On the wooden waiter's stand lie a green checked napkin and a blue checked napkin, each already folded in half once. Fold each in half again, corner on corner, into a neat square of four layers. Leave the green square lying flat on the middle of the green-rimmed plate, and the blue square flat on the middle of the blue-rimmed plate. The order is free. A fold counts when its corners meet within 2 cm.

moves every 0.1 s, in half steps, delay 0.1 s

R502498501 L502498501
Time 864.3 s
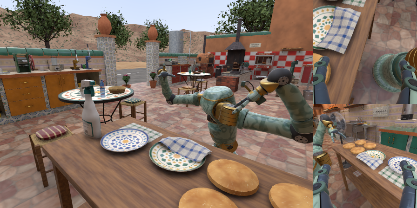C516 R516529498515507401401498485083t500451596i500549597e531581561 L576549400439573530548503588083t500550596i500451597e639568390

R503496500 L502496501
R504488501e499492494 L504490501e493496490
R504478501e500484493 L504480501e487490483
R504470501e503474492 L504472501e489480485
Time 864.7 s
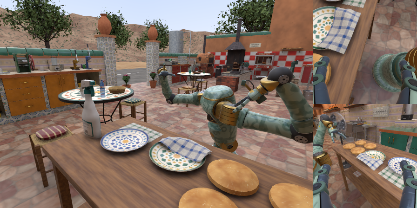C516 R516527498515507401401498484083t500451596i500549597e531580561 L577547400439573530548503588083t500550596i500451597e639568390

R503462502e503466492 L502462501e490470486
R503454502499500502500e501460491 L502454501499500502500e489462485
R502448501e498454489 L502448501e486458482
R502452501e501456491 L502452501e490458486
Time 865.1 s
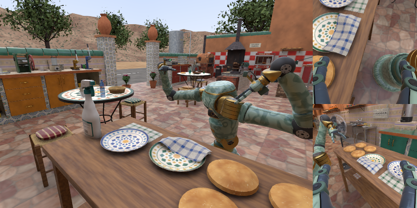C516 R517518498515507401401497485083t500450596i500549597e531573559 L577538400438573530548504588083t500550596i500451597e637562386

R502460501e505460493 L503458502e496462492
R504460501e506462495 L503460502e497462493
R503456502e505456493 L502456501e496458492
R502454501e505454493 L502454501e496456492
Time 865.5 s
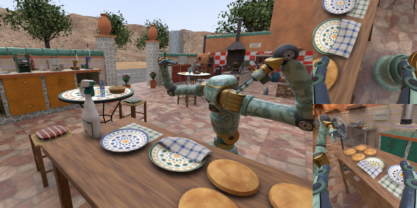C516 R517509498515507401401497484083t500450596i500549597e532563558 L577529400438573530548504588083t500550596i500451597e635553384

R502456501e503454495 L502456501e497456493
R502460501e503458495 L502458501e499460494
R502462501e503462495 L502460501e499462494
R502462501e503462495 L502462501e499462494
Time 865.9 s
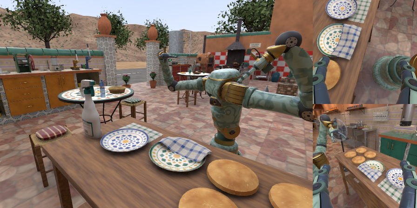C516 R517499498515507401401497484083t500450596i500549597e533554557 L577519400439573530548504588083t500550596i500451597e635543383

R502462501e505462496 L502462501e499462494
R503458502e505458496 L502458501e499460494
R503456502e503456495 L503456502e499456494
R502460501e505458496 L502458501e501458496
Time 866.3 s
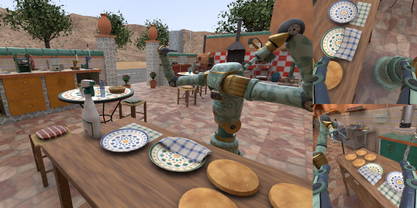C516 R517491498515507401401497484083t500450596i500549597e534545556 L577511400439573530548504588083t500550596i500451597e635535382

R502458501e505456496 L502456501e500456497
R502452501e503452495 L502454501e500454497
R502454501e503454495 L502456501e500454497
R502456501e503454495 L502454501e500454497
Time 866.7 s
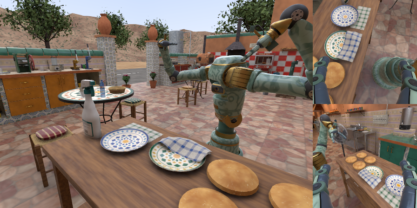C516 R516481498515507401401497485083t500450596i500549597e535535555 L577501400439573530548504588083t500550596i500451597e635525381

R502454501e503454495 L502454501e500452497
R502454501e503454495 L502454501e500452497
R500456503e502456497 L500454503e501452498
R500462503e502462497 L500460503e501458498
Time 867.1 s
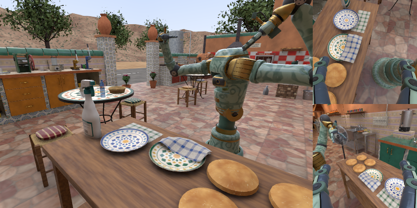C516 R516471498515507401401497485083t500450596i500549597e536525555 L576491400439573530548504588083t500550596i500451597e635515381

R503470502e504468498 L502468501e503466500
R503476502501500498500e506474499 L502476501e509470504
R502486501e504484498 L503486502501500498500e508480503
hold
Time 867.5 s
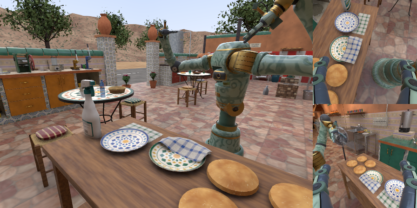C516 R516465498515507401401498484083t500450596i500549597e537518554 L576485400439573530548504588083t500550596i500451597e637507381

hold
hold
R503496502
hold
L499502502500498500500t500495500i500505500
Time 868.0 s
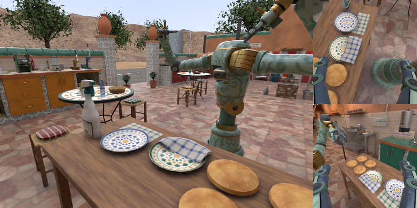C516 R516466498515507401401498484083t500450596i500549597e537517554 L576485400439573530548503588083t500550596i500451597e637506381

L492514501500492500500
L484532501500484500500t500495500i500505500
L474552499501476498500t500497500
L463566493501470496500t500495501i500508502
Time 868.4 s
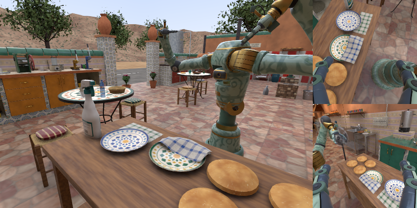C516 R516465498515507401401498484083t500450596i500549597e537517554 L574489400438573527542503591078t500545597i500456597e639507382

L456574483501466496500t500499500i500501500
L450576474501466498500t500497501i500507501
L446574466501466498500t500502499i500498499
L442570464501466496500t500496501i500506501
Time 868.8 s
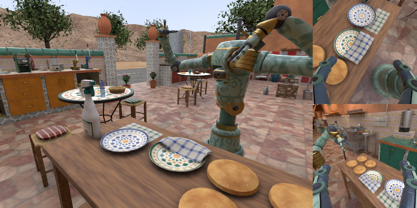C516 R516465498515507401401498484083t500450596i500549597e537517554 L564505396435575512519501598071t500542597i500460598e644509386

L439570469501468496500t500501499i500497499
L437572475501468498500
L437574485501466498500e444488468
L439574496500464497500e428494463
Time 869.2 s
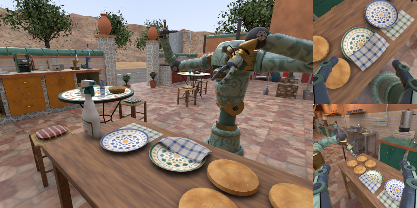C516 R516465498515507401401498484083t500450596i500549597e537517554 L550521388436577497494499600069t500541597i500461597e639504382

L443574508500464497500
L450574518502464497500
L461574526502464497500
L472574532500464497500
